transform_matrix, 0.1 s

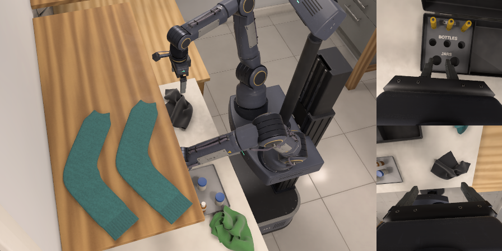R 410 -176 287, 0 0 -100, 0 -100 0, 110. L 602 201 112, 41 0 -91, 0 -100 0, 31. Base. Camera 724 825 1466, -20 -54 -82, -95 30 3
right matrix: 1.000 -0.001 -0.003 0.410 -0.001 -1.000 0.000 -0.176 -0.003 0.000 -1.000 0.287; gripper: 0.110
left matrix: 0.911 -0.001 0.412 0.602 -0.001 -1.000 0.000 0.201 0.412 -0.001 -0.911 0.112; gripper: 0.031
base: 0.000 0.000 0.000

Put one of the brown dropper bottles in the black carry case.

right matrix: 1.000 -0.001 -0.002 0.410 -0.001 -1.000 0.000 -0.176 -0.002 0.000 -1.000 0.287
left matrix: 0.913 -0.001 0.407 0.560 -0.001 -1.000 0.000 0.192 0.407 0.000 -0.913 0.111
